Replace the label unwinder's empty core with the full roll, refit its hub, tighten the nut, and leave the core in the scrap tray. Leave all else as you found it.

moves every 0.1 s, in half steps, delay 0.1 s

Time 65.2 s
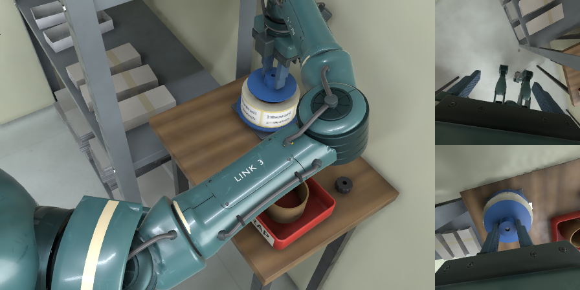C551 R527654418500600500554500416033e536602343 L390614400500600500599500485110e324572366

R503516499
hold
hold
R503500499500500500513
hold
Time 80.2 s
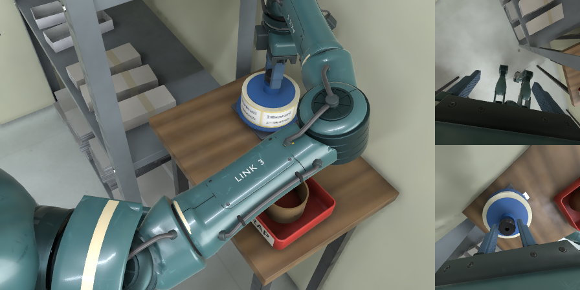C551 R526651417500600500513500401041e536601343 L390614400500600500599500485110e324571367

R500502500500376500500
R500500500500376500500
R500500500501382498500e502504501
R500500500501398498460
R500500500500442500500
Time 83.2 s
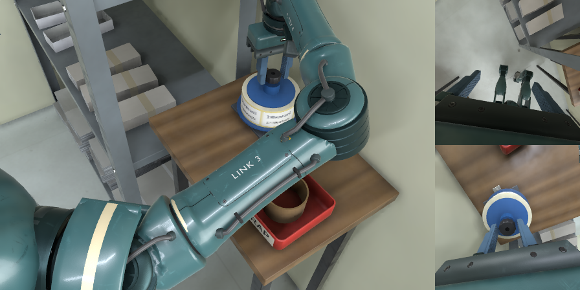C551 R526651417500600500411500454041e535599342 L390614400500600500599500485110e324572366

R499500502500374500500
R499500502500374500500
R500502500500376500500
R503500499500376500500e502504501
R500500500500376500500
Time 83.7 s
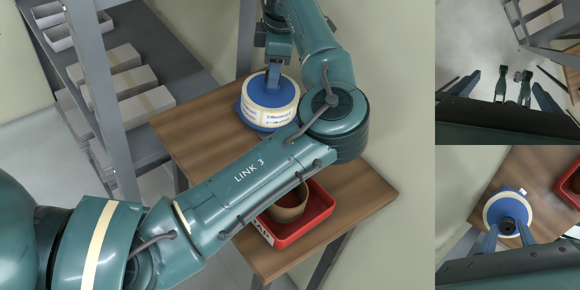C551 R526651418500600500502500400041e536601343 L390614400500600500599500485110e324571366

R500498500501376498500
R500502500501374498500
R500500500498376499500
R500500500498384499500e499502502
R500500500500398500460
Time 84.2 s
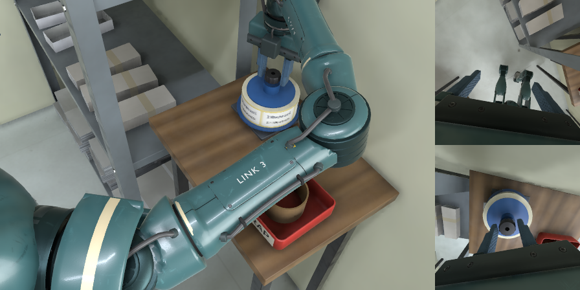C551 R526651417500600500585500448041e536603343 L390614400500600500599500485110e324571367

R500500500500442500500
R500500500500494500500
R500500500500554500500
R500500500500598500500
R500500500500620500500e498490496
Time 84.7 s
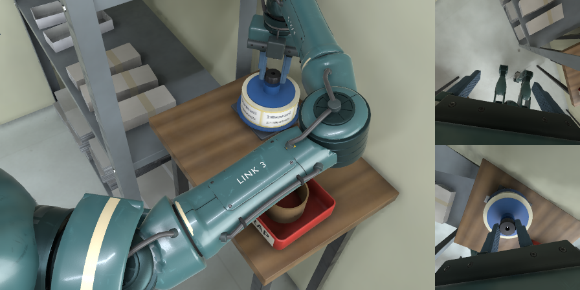C551 R526651417500600500594500467033e536603343 L390614400500600500599500485110e324571367

R500500500500624500500
R500500500500626500500
R500500500500626500500
R500500500500626500500e497490498
R500500500500626500500
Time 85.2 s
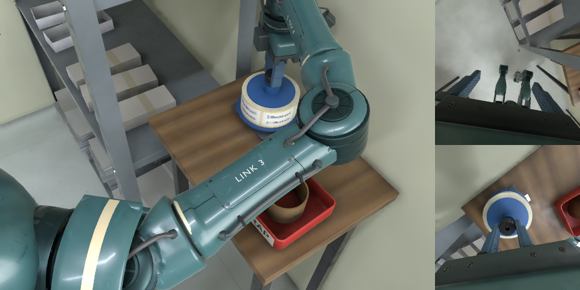C551 R526651418500600500523500403033e536602343 L390614400500600500599500485110e324571366

R500500500500624500500
R500500500502624501500e498490499
R500500500502626501500
R500500500502624501500
R500500500502616501500
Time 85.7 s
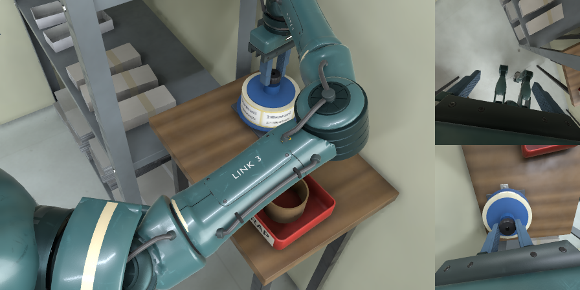C551 R526652418500600500423500436033e535599343 L390614400500600500599500485110e324571366

R500500500500602500510e497490498
R500500500500558500508
R500500500502508501500
R500502500502446501500
R500500500500402500500
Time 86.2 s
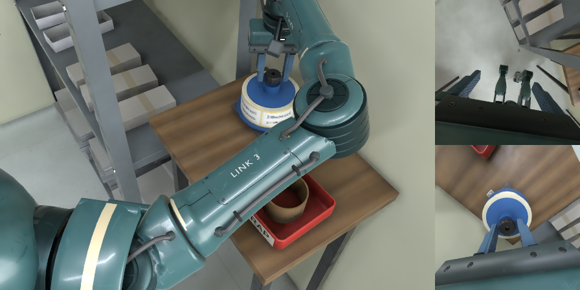C551 R526652418500600500400500493041e535598343 L390614400500600500599500485110e324571366

R500500500498380499500
R500500500500374500500e501504503
R500502500500374500500
R500498500500374500500
R500500500500374500500
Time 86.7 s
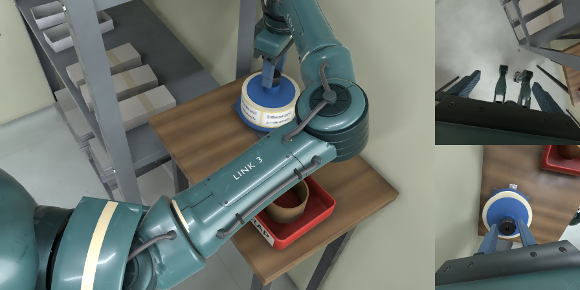C551 R526652418500600500459500409041e535600343 L390614400500600500599500485110e324571366

R500500500500374500500
R500500500501376498500e502504501
R500500500501376498500
R501500498500376500500
R501502498498376499500
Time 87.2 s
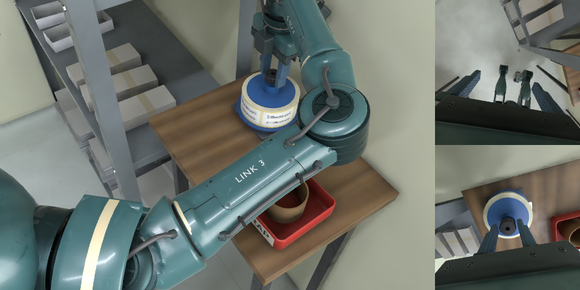C551 R526651418500600500564500423041e536602343 L390614400500600500599500485110e324571366

R500500500500380500500e501504503
R499500502500394500460
R500500500500440500500
R500500500500492500500
R500500500500554500500
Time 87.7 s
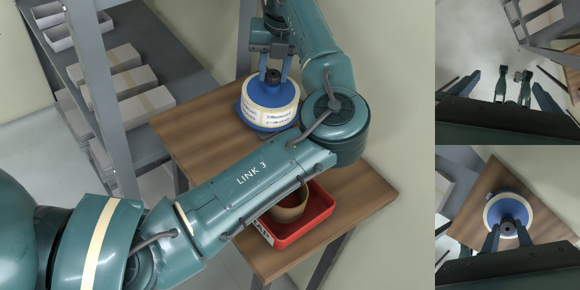C551 R526652418500600500600500493033e536604343 L390614400500600500599500485110e324571366

R500500500500600500500e497490501
R500500500500620500500
R500500500500624500500
R500500500500626500500
R500500500500626500500e497492501
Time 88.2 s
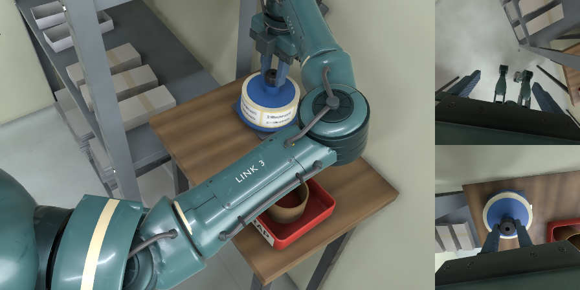C551 R526652418500600500565500424032e536602343 L390614400500600500599500485110e324571366

R500500500500626500500
R500500500502626501500
R500500500502626501500e498490499
R500500500502624501500
R500500500502624501500
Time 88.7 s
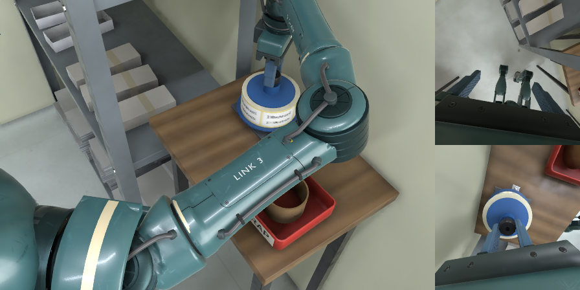C551 R526652417500600500449500414032e535601343 L390614400500600500599500485110e324571366

R500500500502624501500e497490501
R500500500502620501500
R500500500500606500510
R500500500500560500509
R500500500500508500500
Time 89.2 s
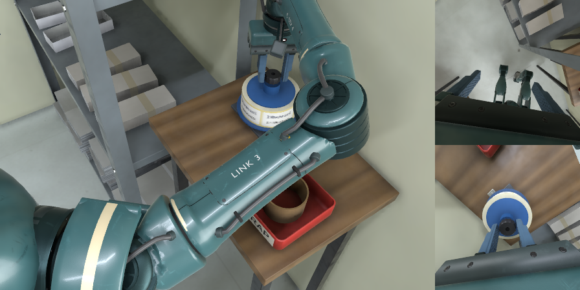C551 R526652417500600500400500490038e535598343 L390614400500600500599500485110e324571366

R500500500502448501500
R500500500500402500500
R500500500500378500500e502504501
R500500500500374500500
R500500500500374500500
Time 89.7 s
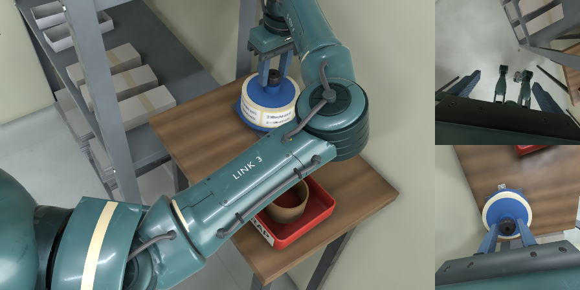C551 R526652417500600500423500436041e535600343 L390614400500600500599500485110e324571366

R500502500501374498500
R500500500501376498500
R500500500500376500500e500502500
R500500500500376500500
R500500500500374500500
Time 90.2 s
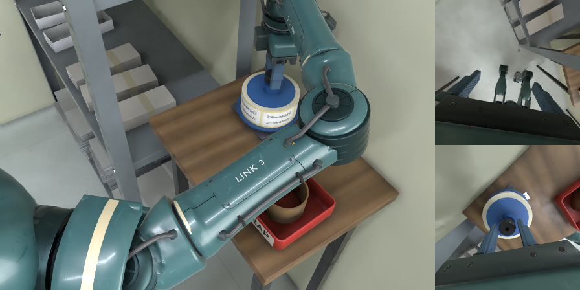C551 R526652417500600500524500403041e536602343 L390614400500600500599500485110e324571367

R500500500498374499500
R502500501498376499500
R500500500500382500500e500502500
R500500500500394500500
R500500500500434500500
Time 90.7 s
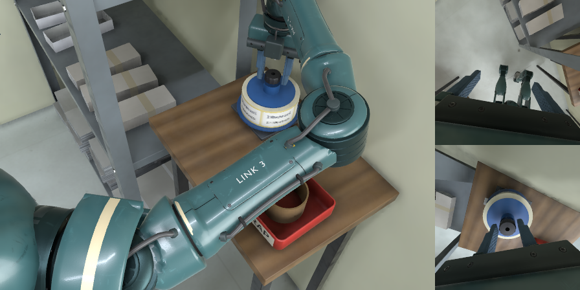C551 R526652417500600500597500476041e536603343 L390614400500600500599500485110e324571366

R500500500500474500500
hold
hold
R500500500500506500460
R500500500500518500500
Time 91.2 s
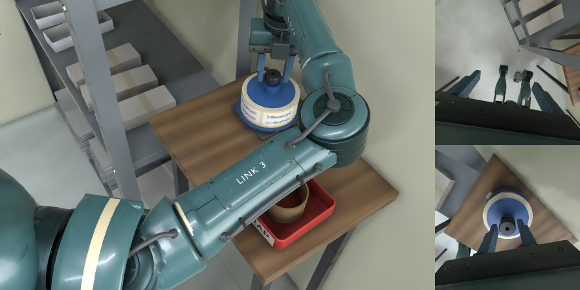C551 R526652417500600500600500496041e536604343 L390614400500600500599500485110e324572366

R500500500500558500500
R500500500500600500500
R500500500500622500500e498490499
R500500500500624500500
R500500500500624500500
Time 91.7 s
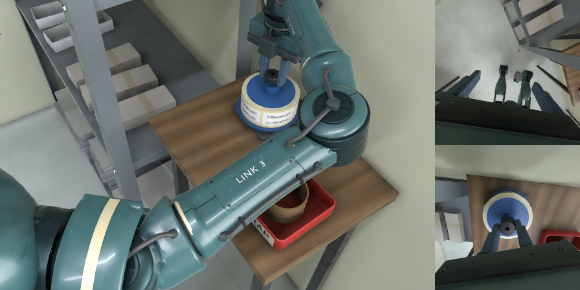C551 R526652417500600500580500440033e536603343 L390614400500600500599500485110e324571366

R500500500500626500500
R500500500500626500500e497490498
R500500500500626500500
R500500500500626500500
R500500500500624500500
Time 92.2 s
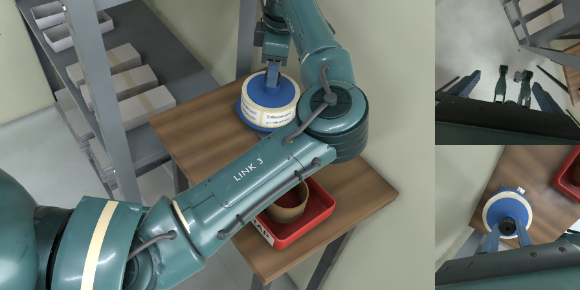C551 R526652418500600500481500402033e535601343 L390614400500600500599500485110e324572366

R500500500502624501500e498490499
R500500500502624501500
R500500500502620501500
R500500500500606500510e496490499
R500500500500560500509
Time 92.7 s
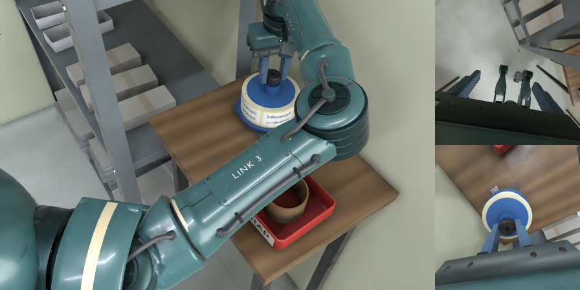C551 R526652418500600500402500482033e535599343 L390614400500600500599500485110e324571366

R500500500502508501500
R500500500500446500500
R500502500500402500500
R500500500500380500500
R501500498500374500500e503506499
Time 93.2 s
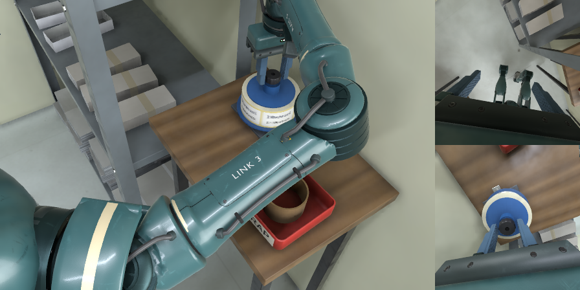C551 R526652418500600500411500455042e535599343 L390614400500600500599500485110e324572366

R500500500500374500500
R499500502500376500500
R500500500500374500500
R501500498501374498500e503504499
R500500500501374498500
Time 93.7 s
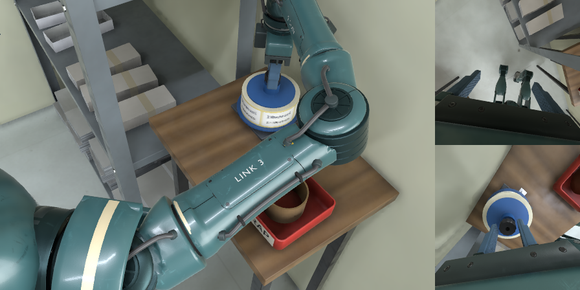C551 R526652418500600500491500400042e536602343 L390614400500600500599500485110e324572366

R500500500500376500500
R500502500498376499500
R500500500498376499500e500504500
R500500500500380500500
R500500500500394500460
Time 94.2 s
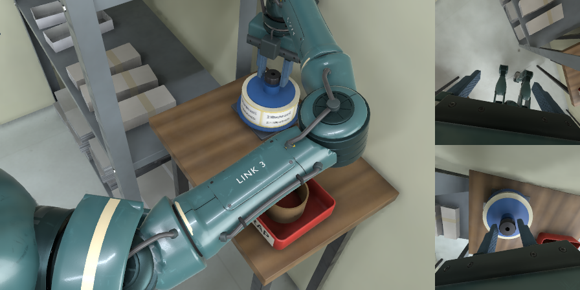C551 R526652418500600500591500458042e536603343 L390614400500600500599500485110e324572366

R500502500500440500500
R500500500500492500500
R500500500500554500500
R500500500500600500500e498490499
R500500500500622500500
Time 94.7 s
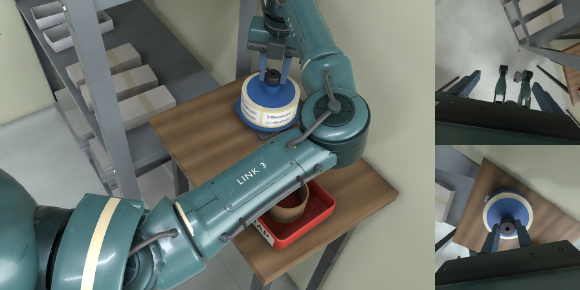C551 R526652417500600500595500469033e536604343 L390614400500600500599500485110e324571366

R500500500500624500500
R500500500500624500500
R500500500500624500500e497490498
R500500500500626500500
R500500500500626500500
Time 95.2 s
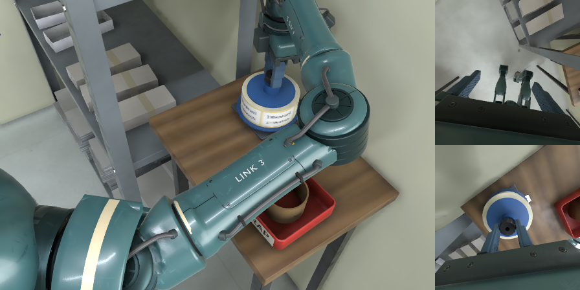C551 R526652418500600500515500401033e536602343 L390614400500600500599500485110e324571367

R500500500502626501500
R500500500502626501500e498490499
R500500500502626501500
R500500500502624501500
R500500500502618501500e497488498
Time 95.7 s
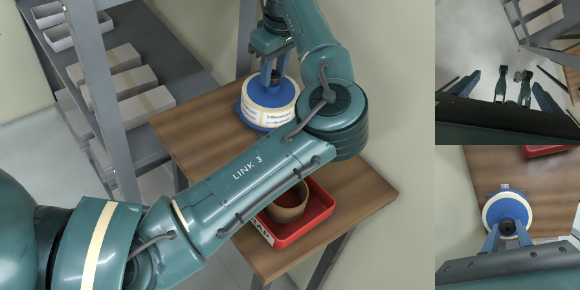C551 R526652418500600500424500435033e535600343 L390614400500600500599500485110e324571366

R500500500502604501510
R500500500500560500508
R500500500500508500500
R500500500500448500500
R500500500500402500500
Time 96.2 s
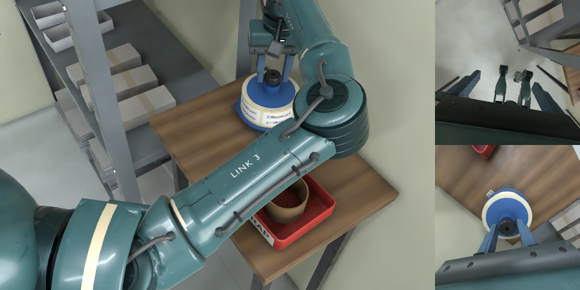C551 R526652418500600500400500492041e534598343 L390614400500600500599500485110e324572366

R500500500500380500500
R500500500500376500500e503506499
R500502500500374500500
R500500500500374500500
R500500500500376500500
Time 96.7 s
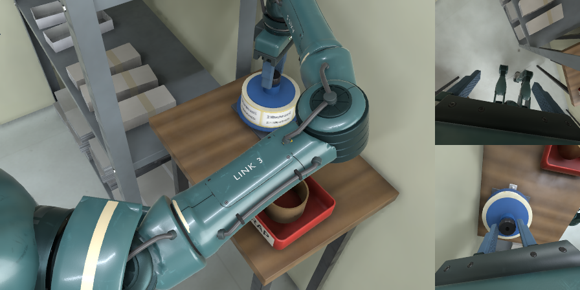C551 R526652418500600500459500409041e535600343 L390614400500600500599500485110e324571366

R500500500501376498500e502504501
R500500500500374500500
R500500500500374500500
R502500501500374500500
R501500498500376500500e501502498
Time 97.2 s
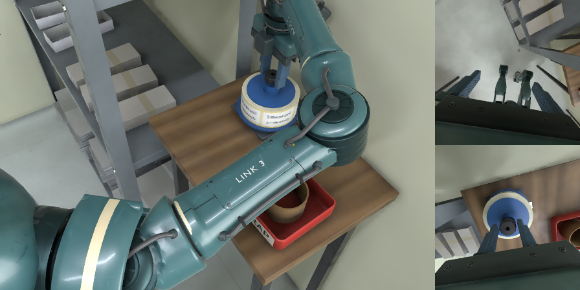C551 R526652418500600500564500423041e536603343 L390614400500600500599500485110e324571366

R500500500500382500500
R500500500501396498460
R500500500501438498500
R500500500500492500500
R500500500500554500500
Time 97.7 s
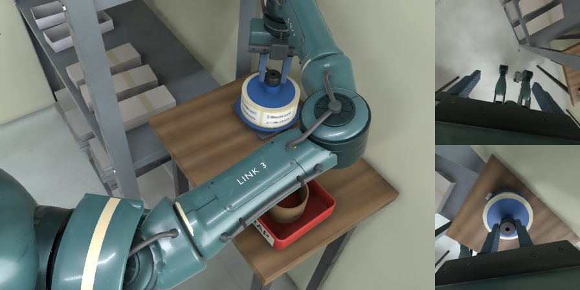C551 R526652418500600500600500493033e536604343 L390614400500600500599500485110e324571366

R500500500500600500500
R500500500499620502500e497490501
R500500500499624502500
R500500500499626502500
R500500500500626500500
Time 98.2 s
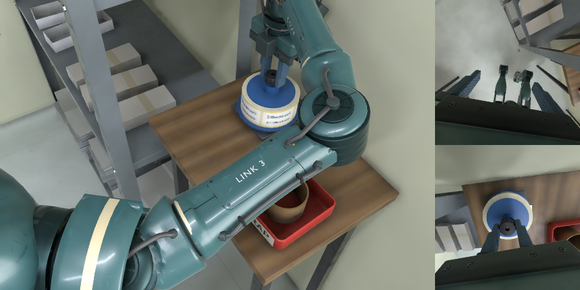C551 R526652418500600500556500417033e536603343 L390614400500600500599500485110e324571366

R500500500500626500500e497490498
R500500500502626501500
R500500500502624501500
R500500500502624501500e498490499
R500500500502624501500
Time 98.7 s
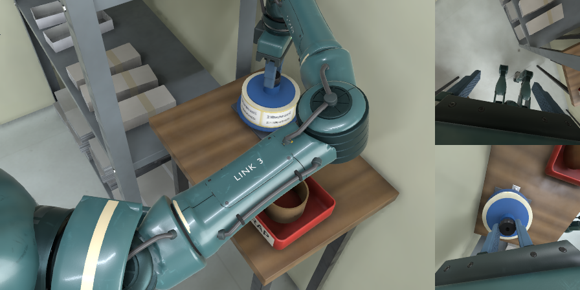C551 R526652417501600500459500409033e536601343 L390614400500600500599500485110e324571366

R500500500502626501500
R500500500502620501500
R500500500502606501500e497490501
R500500500500566500500
R500500500500526500500
